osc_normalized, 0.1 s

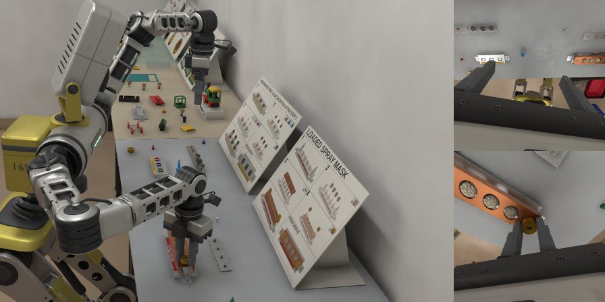R 389 -276 57, 0 0 -100, 86 -51 0, 24. L 380 136 338, 0 0 -100, 0 -100 0, 110. Base. Camera 451 -1409 864, 1 91 -41, 100 2 7

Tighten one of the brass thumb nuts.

[0.000, 0.000, 0.000, 0.000, 0.000, -0.328, 0.99, 0.000, 0.000, 0.000, 0.000, 0.000, 0.000, -1.00, 0.000, 0.000, 0.000]
